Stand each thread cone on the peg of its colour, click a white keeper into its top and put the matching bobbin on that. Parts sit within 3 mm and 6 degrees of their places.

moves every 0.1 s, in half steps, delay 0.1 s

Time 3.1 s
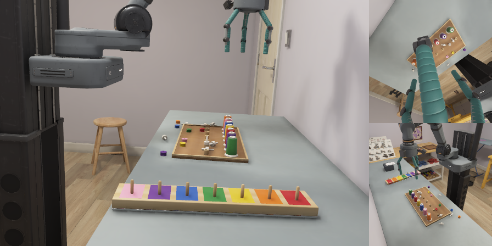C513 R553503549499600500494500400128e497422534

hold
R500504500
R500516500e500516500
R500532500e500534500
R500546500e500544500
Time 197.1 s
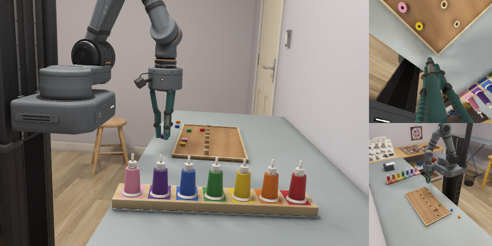C513 R489558502500600500598500478019e452442518

R502428422499534503500
R503444411501534502500
R501458401500536500500
R500468394498536501500
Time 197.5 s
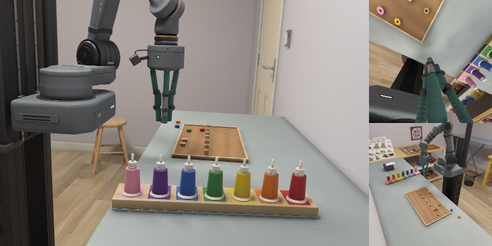C513 R490546483500600501589500454018e450440515

R501478392498534501500
R503486391498534501500
R502492394498534501500
R502494394498536501500
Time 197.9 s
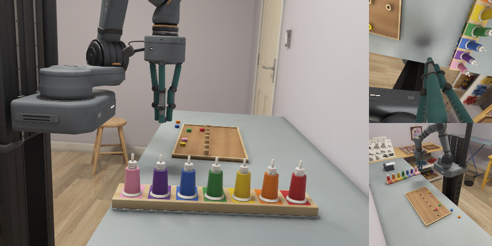C513 R490544463500600501576501436018e459441504

R501496392498534501500
R503496391498534501500
R504498393497534499500
R503500395499532498500
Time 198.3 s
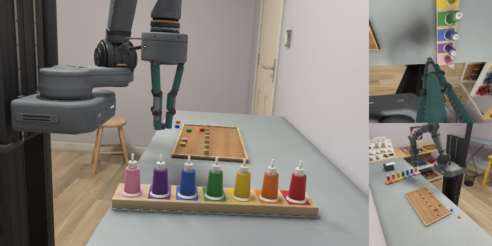C513 R491543436499600501555501416018e467445487

R501510405499526498500
R500520419497520499500
R502524451
R501524482
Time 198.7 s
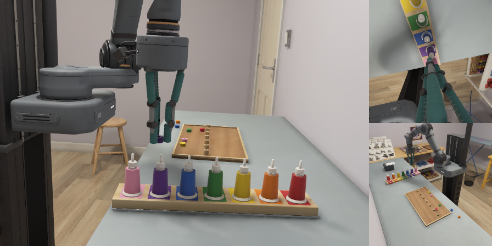C513 R491546422499600501544501410018e471449473

R502514499497500499500
hold
R500500500
hold
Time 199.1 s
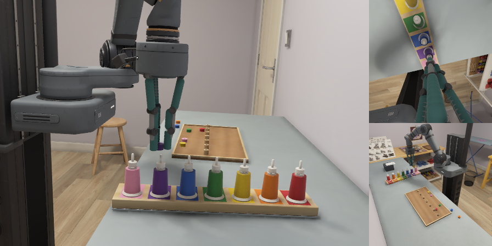C513 R491548422500600500544500410018e471450472

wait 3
R505508502
R510518502
R509522500
R504522500
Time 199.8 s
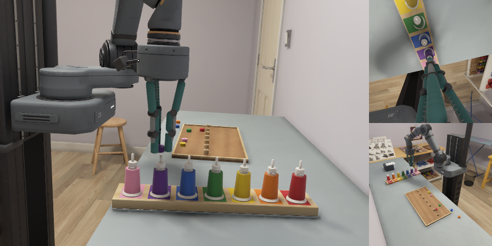C513 R492551422499600500544500410018e472451471

R500522500
R498522501
R500514500
hold
